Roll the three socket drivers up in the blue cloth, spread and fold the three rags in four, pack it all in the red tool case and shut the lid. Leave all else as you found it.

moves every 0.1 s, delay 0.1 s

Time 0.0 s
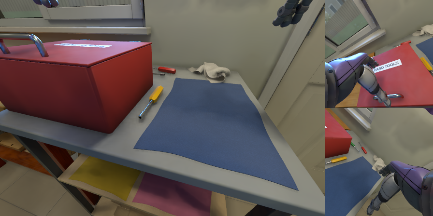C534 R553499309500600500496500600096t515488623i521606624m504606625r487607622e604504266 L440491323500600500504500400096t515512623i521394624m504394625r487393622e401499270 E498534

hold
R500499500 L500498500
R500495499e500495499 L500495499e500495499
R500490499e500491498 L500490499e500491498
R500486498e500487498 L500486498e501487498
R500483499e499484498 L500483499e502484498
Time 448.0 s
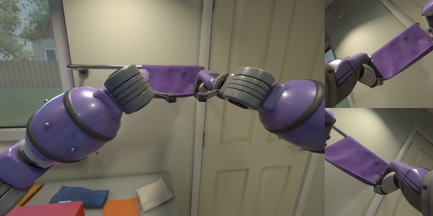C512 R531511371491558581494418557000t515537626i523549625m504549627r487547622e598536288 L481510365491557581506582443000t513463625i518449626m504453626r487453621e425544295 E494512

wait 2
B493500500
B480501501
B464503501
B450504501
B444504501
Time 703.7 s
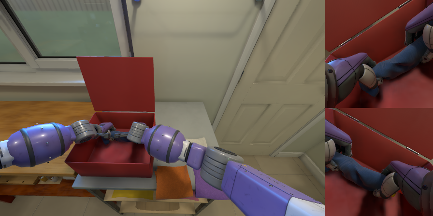C542 R463644351484599502500498600021t514529625i521563626m504565625r487560622e537589289 L429645351508600500500500400003t516459622i521440625m504442624r488444622e387564270 E500542

Rt500499499i500503500r500506499
Rt500498499i500503500r500506500
hold
R500500500t500498500i500502500m500502500r500503500 Lt500495499
Rt500497500i500502500m500503500 Lt500498500i500503500m500500501r500499500
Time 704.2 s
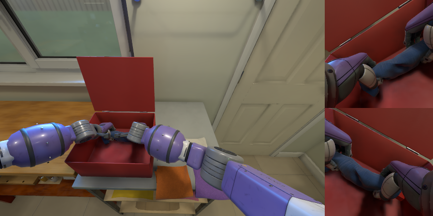C542 R463644351484599502501498600025t515526624i521567625m504566625r487567622e537589289 L429645351508600500499500400003t516459622i521441625m504442624r488444622e387564270 E500542

Rt500496500i500503500m500504500r500503500 Lt499505501i500499500m500496501r500495500
Rt500495500i500504500m500504500r500504500 Lt499512501i500494500m500492501r500492499
Rt501496500 Lt499512501i500494500r500492499
Lt500511501i500494500
Lt500505501i500498501r500497500
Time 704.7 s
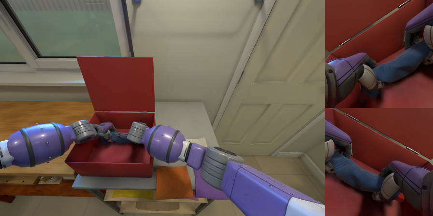C542 R463644351484599502501498600036t515520624i521571625m504571625r487572622e537589289 L429645351508600500499500400021t515471624i521435625m504435625r488436621e387564270 E500542

Lt500501500
Rt500498500i500503500m500503500r500502500 Lt500501500i500498500m500497500r500496500
Lt500501500i500497500
Rt500498500 Lt500502500m500497500
hold
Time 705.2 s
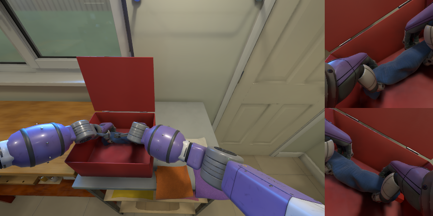C542 R463644351484599502501498600041t515518624i521574625m504574625r487574622e537589289 L429645351508600500499500400028t515475624i521432626m504432625r488431621e387564270 E500542

Rt500497500i500503500m500503500r500503500 Lt500502500i500498500m500498500r500498500
Lt500503500i500497500m500497500r500497500
Ri500502500m500502500 Lm500497500
hold
Rt500497500i500503500m500503500r500503500 Lt500502500i500498500m500498500r500498500
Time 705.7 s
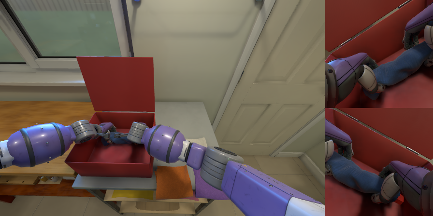C542 R463644351484599502501498600047t515515624i521577625m504577625r487577622e537589289 L429645351508600500499500400035t515478624i521428626m504428625r487428621e387564270 E500542

Lt500504500i500496500m500496500r500496500
Lm500497500
hold
Rt500497500i500503500m500503500r500504500 Lt501502500i500499500m500499500r500499500
Lt501504500i500497500m500497500r500497500
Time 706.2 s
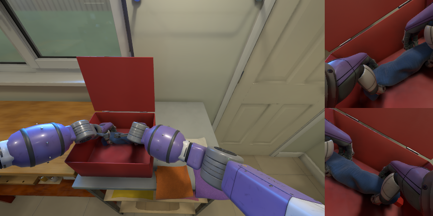C542 R463644351484599502501498600053t515512624i521580625m504580625r487580622e537589289 L429645351508600500499500400043t514482624i521424626m504424625r487424621e387564270 E500542

Rt500497500
hold
Rt500497500i500503500m500503500r500503500 Lt500502500i500498500m500498500r500498500
Lt500503500i500497500m500497500r500497500
L500500499m500497500
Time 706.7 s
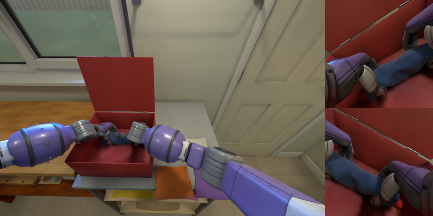C542 R463644351484599502501498600061t515507624i521584625m504584625r487585622e537589289 L429645351508600500499500400050t515486624i521421626m504421625r487420621e387564270 E500542

hold
R500499500t500498500i500502500m500502500r500502500 Lt500502500i500498500m500498500r500498500
Lt500503500i500497500m500497500r500497500
Ri500502500 Lt500502500m500498500
hold
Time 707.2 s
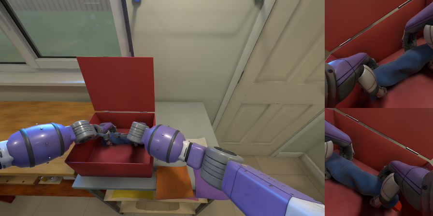C542 R463644351484599502501498600067t515505624i521586625m504587625r487587622e537589289 L429645351508600500499500400058t515489624i521417626m504417625r487416621e387564270 E500542

Ri500502500m500502500r501501500 Lt500502500i500498500m500498500r500498500
L500499500
R500499499r500502500 Lt500503500i500498500m500498500r500498500
R500498499r500501500 L500498500
R500497500i500501500m500501500r500501500 L500497500i500498500m500498500r500498500
R500495500 L500494500
